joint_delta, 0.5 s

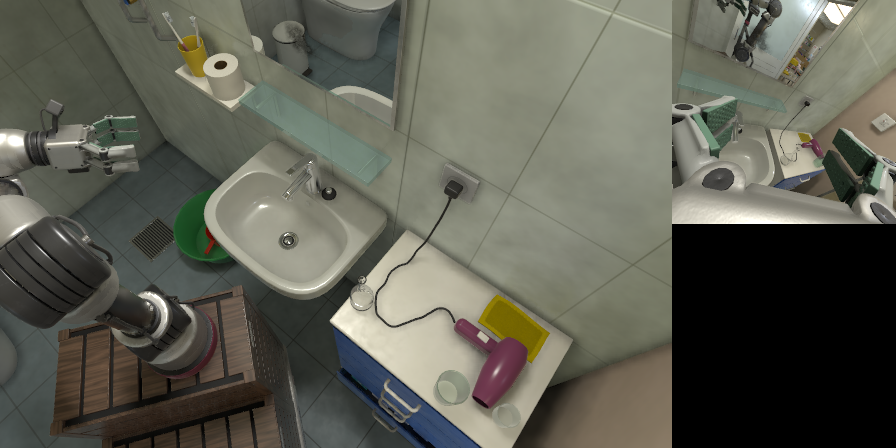R joints -36 -17 135 -59 111 -71, 527 -176 497, 3 -97 -25, -94 -12 32, 112. Camera -98 -454 1112, 48 -8 -87, -24 -97 -5

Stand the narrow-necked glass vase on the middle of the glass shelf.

R581488524525481553499
